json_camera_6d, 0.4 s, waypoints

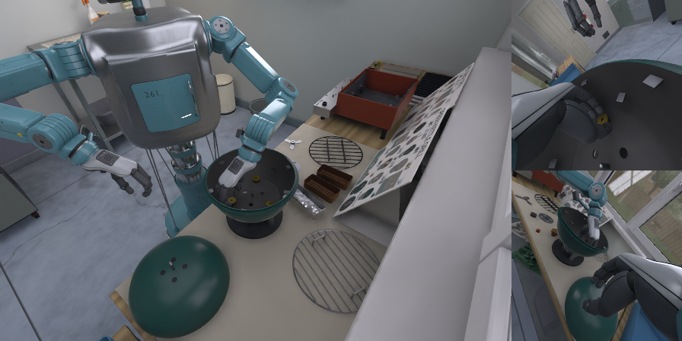R -313 52 683, 15 73 66, 97 3 -25, 33, tips 15 23 124, 23 71 125, 7 71 125. L -69 79 772, 1 74 67, 69 -49 54, 23, tips 23 -30 123, 24 -67 124, 5 -69 125. Base. Camera 1492, -5 -73 -68
{"right": {"position": [-0.313, 0.052, 0.683], "rotation": [0.198, -0.679, 0.707, 0.969, 0.025, -0.247], "gripper": 0.033, "thumb": [0.015, 0.023, 0.124], "index": [0.023, 0.071, 0.125], "middle": [0.007, 0.071, 0.125]}, "left": {"position": [-0.069, 0.079, 0.772], "rotation": [-0.726, -0.458, 0.513, 0.688, -0.489, 0.536], "gripper": 0.023, "thumb": [0.023, -0.030, 0.123], "index": [0.024, -0.067, 0.124], "middle": [0.005, -0.069, 0.125]}, "base": [0.000, 0.000, 0.000]}

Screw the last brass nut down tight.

{"right": {"position": [-0.314, 0.052, 0.683], "rotation": [0.198, -0.678, 0.708, 0.969, 0.026, -0.246], "gripper": 0.033, "thumb": [0.015, 0.023, 0.124], "index": [0.023, 0.071, 0.125], "middle": [0.007, 0.071, 0.125]}, "left": {"position": [-0.073, 0.084, 0.775], "rotation": [-0.992, 0.080, -0.101, -0.129, -0.666, 0.735], "gripper": 0.029, "thumb": [0.017, -0.025, 0.124], "index": [0.024, -0.069, 0.125], "middle": [0.006, -0.069, 0.125]}, "base": [0.000, 0.000, 0.000]}
